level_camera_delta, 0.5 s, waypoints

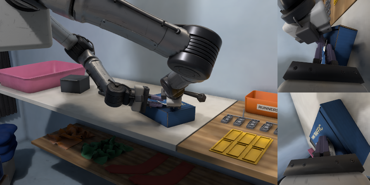R 136 355 1059, 10 66 74, -9 75 -65, 0. L 76 347 1043, 97 20 10, -19 97 -12, 12. Base. Camera 431, 0 28 96, 100 1 0

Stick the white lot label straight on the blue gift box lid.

R500506499499500500501 L441482502500500500500 B500500500
